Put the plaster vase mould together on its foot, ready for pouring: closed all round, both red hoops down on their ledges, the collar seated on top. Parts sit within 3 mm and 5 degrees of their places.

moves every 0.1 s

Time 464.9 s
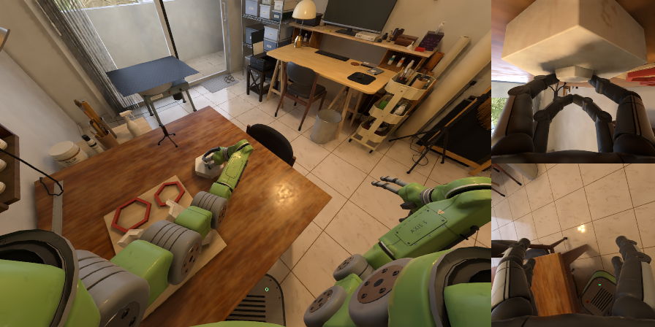C551 R631635313517588544545533417126t518426647i518574647m482574647r482426647e572629252 L449666386423557528466500406041t518529646i518472646m482495645r482504645e471622296

L540501478499498500500
L539500477499498499500
L538500476
L537500475500499500500
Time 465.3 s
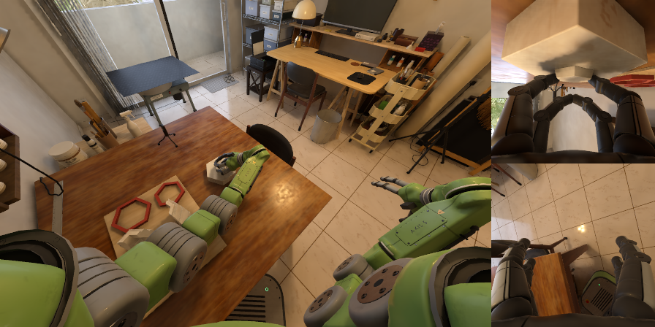C551 R631635313517588544545533417126t518426647i518574647m482574647r482426647e572629252 L466666377422557527468500405041t518529646i518472646m482495645r482504645e478622292

L537500474
L537500473i499548474
L537500472499501499500
L536500473
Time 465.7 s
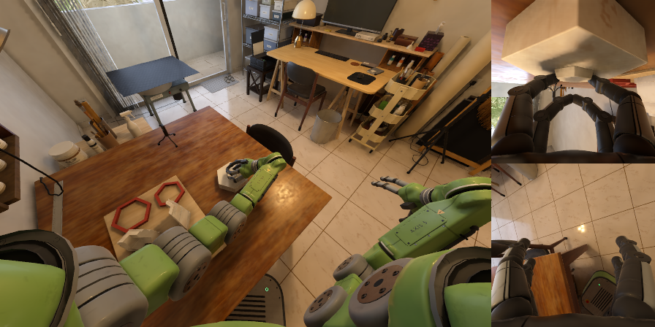C551 R631635313517588544545533417126t518426647i518574647m482574647r482426647e572629252 L481666366422557527468500405041t518529646i518472646m482495645r482504645e485623287

L535500475500502499500i499548474
L533500477i499548474
L526500482499501500500i499548474
L519500488499501500500i499548474
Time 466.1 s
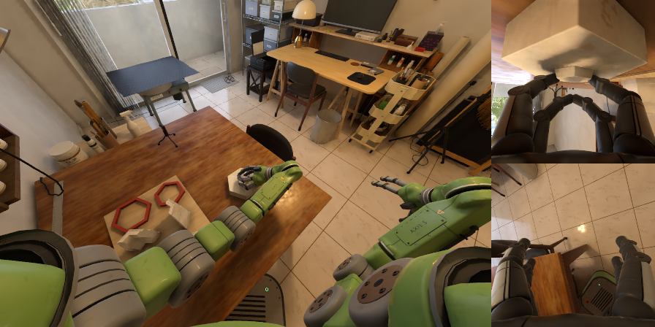C551 R631635313517588544545533417126t518426647i518574647m482574647r482426647e572629252 L494666358423557529466500406041t518529646i518472646m482495645r482504645e491622283

L510500494i499548474
Li499548474
Li499548474
Li499548474
L499499499500500500500i499548474
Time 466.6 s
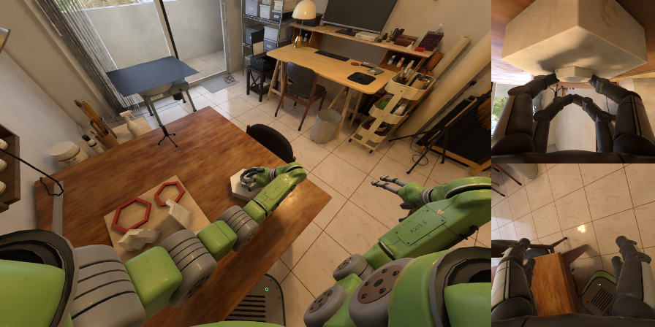C551 R631635313517588544545533417126t518426647i518574647m482574647r482426647e572629252 L497666356423557529465500406041t518529646i518472646m482495645r482504645e492621283

Li498548474
Li498548474
Li498548474
Li498548474
Li498548474
Lm500539468r500461468
hold
Lt500467487i500546476m500536470r500464470
Lt500483495i500525492m500518488r500482488
Lt500501500i500500501m500497500r500503500
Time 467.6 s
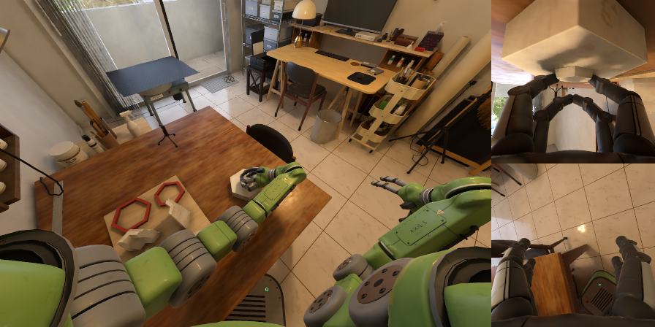C551 R631635313517588544545533417126t518426647i518574647m482574647r482426647e572629252 L497666356423556529465500406042t518530646i518472646m482495644r482505644e492621283

Li500499500m500495501r500505501
Lt500501500i500499500m500495501r500505501
Lt500501499i500499499m500495500r500505500
Lt500502500i500498500m500496500r500504500
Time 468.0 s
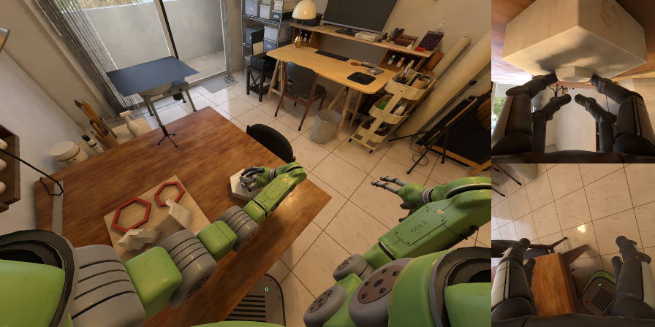C551 R631635313517588544545533417126t518426647i518574647m482574647r482426647e572629252 L497666356423556529465500406048t518533646i518469646m482489645r482511645e492621283

Lt500509500i500491500m500486501r500514501
Lt500512501i500487500m500478502r500522502
Lt500508501i500491500m500476501r500524501
Lt500502500i500497500
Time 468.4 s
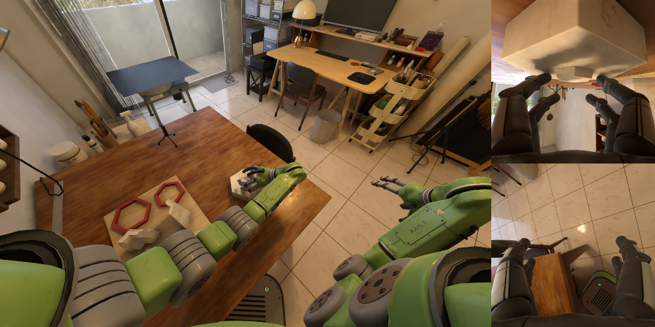C551 R631635313517588544545533417126t518426647i518574647m482574647r482426647e572629252 L497666356423556529465500406069t518543647i518458647m482467647r482533647e492621283

Lt500498500i500502500
Lt500496500i500503500m500497500r500503500
Lt500496500i500504500
Lt500496500
Lm500501500r500499500
hold
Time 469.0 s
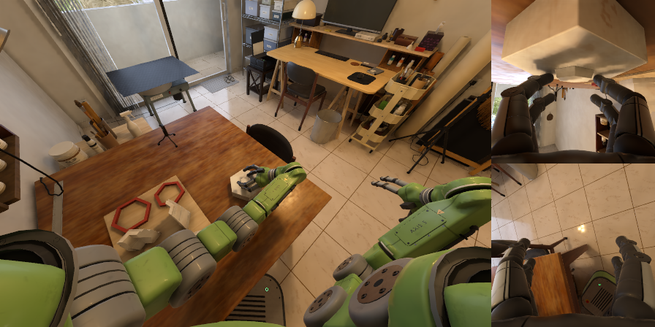C551 R631635313517588544545533417126t518426647i518574647m482574647r482426647e572629252 L497666356423556529465500406059t518538647i518462647m482462646r482538647e492621283

L499496499
L500491499500500499500
L500483498
L500476498
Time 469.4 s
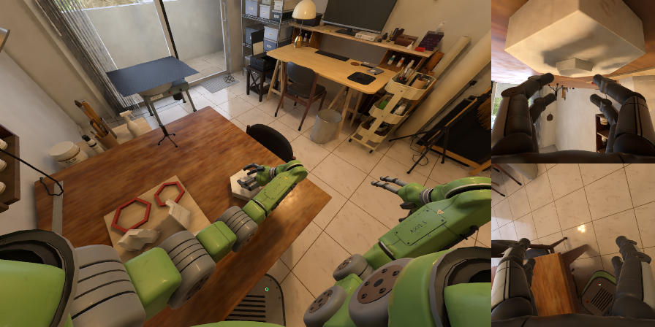C551 R631635313517588544545533417126t518426647i518574647m482574647r482426647e572629252 L497662356423557529465500406059t518537647i518463647m482463647r482537647e491621282

L499475499
L499480500
L499488499
hold
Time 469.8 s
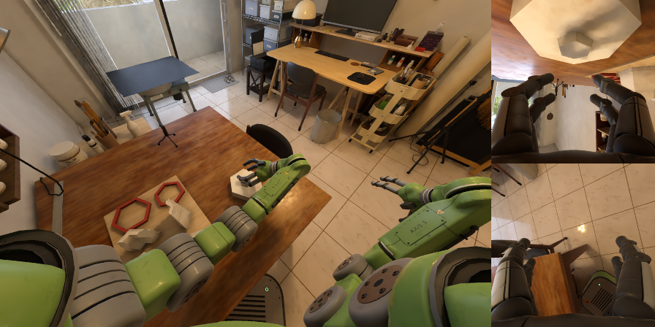C551 R631635313517588544545533417126t518426647i518574647m482574647r482426647e572629253 L497654356423557529465500406059t518537647i518463647m482463647r482537647e491620283

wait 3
L498499499
hold
L498499499
hold
hold
R499498499
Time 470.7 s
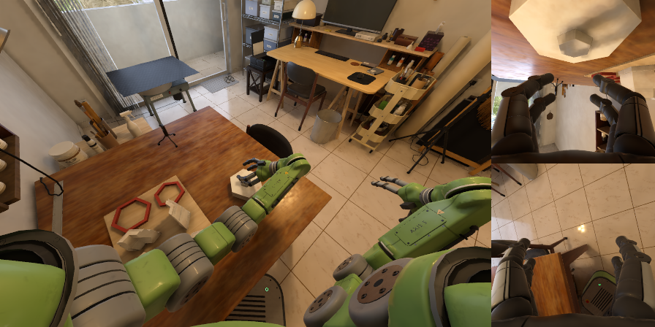C551 R631635313517588544545533417126t518426647i518574647m482574647r482426647e572629252 L497654356423557529465500406059t518537647i518463647m482463647r482537647e491620282

R499495499e501495501 L499495499e500496500
R499488499e501489501 L499489499e500490500
R499481499e501483501 L499482499e500483500
R499476499e502479501 L499477498e501479500
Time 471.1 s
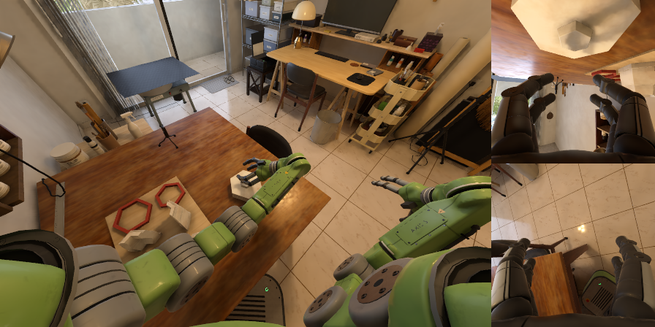C551 R631634313517588544545533417126t518426647i518574647m482574647r482426647e572628252 L497653356423557529465500406059t518537647i518463647m482463647r482537647e491620282

R499473499e502476502 L499473498e501477500
R498475498e501477501 L499476499e501477501
R498477498e501478501 L499477499e501478501
R499479499e501479501 L499479499e500479501
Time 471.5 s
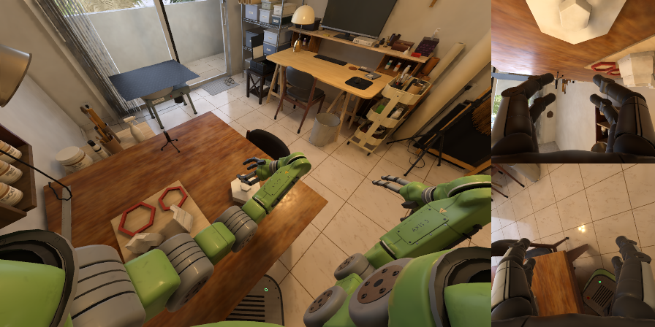C551 R631633313517588544545533417126t518426647i518574647m482574647r482426647e572628253 L497652356423557529465500406059t518537647i518463647m482463647r482537647e491620282

R499479500e501479501 L499479499e500479500
R499479499e501480501 L499480499e500478500
R499478499e501479501 L499479499e500478500
R499478499e501479501 L499479499e501478501
